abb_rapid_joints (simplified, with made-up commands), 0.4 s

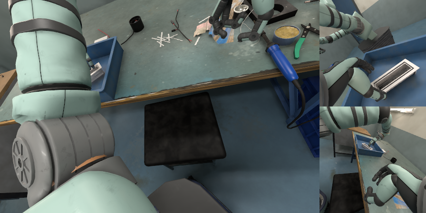R joints 120 20 -54 69 -95 96 144, 474 171 165, -36 -4 -93, -5 100 -2, 10, tips 14 24 91, 14 56 91, 5 36 62. L joints 146 70 119 68 -24 131 -51, 282 622 83, -24 3 -97, 16 99 -1, 63, tips 12 -2 105, 17 -77 105, 3 -77 106. Torso joints 57. Camera 258 64 356, 17 54 -83, 67 -68 -30
T_ROB_R: MoveAbsJ [119.7,19.5,-54.0,68.9,-94.9,95.9,143.5], v10, fine, tool0;
T_ROB_R: g_MoveTo 9.8;
T_ROB_R: Set_thumb [14.4,23.6,90.5];
T_ROB_R: Set_index [14.4,55.6,91.4];
T_ROB_R: Set_middle [5.1,36.4,61.9];
T_ROB_L: MoveAbsJ [146.4,69.9,119.2,68.4,-23.7,130.7,-51.2], v10, fine, tool0;
T_ROB_L: g_MoveTo 62.6;
T_ROB_L: Set_thumb [12.1,-1.7,104.6];
T_ROB_L: Set_index [17.4,-77.0,105.4];
T_ROB_L: Set_middle [3.4,-76.8,105.5];
Set_torso [57.3];

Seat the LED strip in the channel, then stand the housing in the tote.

T_ROB_R: MoveAbsJ [119.8,19.5,-54.1,68.7,-94.9,95.9,143.5], v10, fine, tool0;
T_ROB_R: g_MoveTo 9.7;
T_ROB_R: Set_thumb [15.0,23.1,90.2];
T_ROB_R: Set_index [15.1,55.6,91.2];
T_ROB_R: Set_middle [5.0,36.5,61.6];
T_ROB_L: MoveAbsJ [157.5,69.6,113.9,62.0,-42.1,148.1,-59.7], v200, fine, tool0;
T_ROB_L: g_MoveTo 63.0;
T_ROB_L: Set_thumb [12.2,-1.8,104.7];
T_ROB_L: Set_index [17.3,-77.2,105.3];
T_ROB_L: Set_middle [3.5,-77.0,105.5];
